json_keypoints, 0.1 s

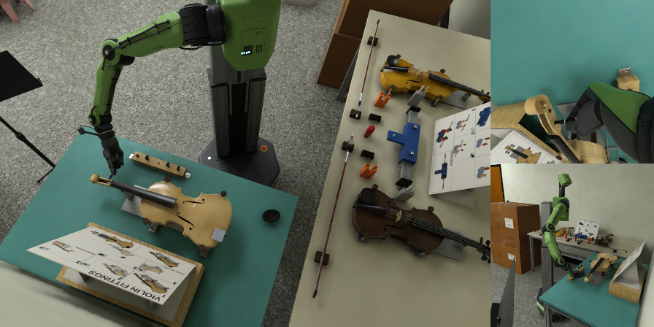R 257 -588 108, 100 7 -1, -2 12 -99, 0, tips 14 39 124, 16 55 126, 6 45 63, -10 42 56. Base. Camera 907 -223 1289, -44 13 -89, 22 98 3
{"arm": {"points": [137.4, -596.0, 108.8, 257.3, -589.3, 117.6, 256.9, -587.0, 97.7], "thumb": [14.4, 38.5, 124.3], "index": [16.1, 55.2, 125.9], "middle": [6.5, 45.0, 62.7], "ring": [-10.0, 42.3, 56.4]}, "base": [0.0, 0.0, 0.000]}

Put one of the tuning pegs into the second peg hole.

{"arm": {"points": [144.0, -600.0, 112.4, 264.1, -593.0, 118.3, 263.3, -591.4, 98.1], "thumb": [17.4, 49.7, 120.3], "index": [18.2, 43.5, 121.7], "middle": [6.4, 44.4, 63.3]}}
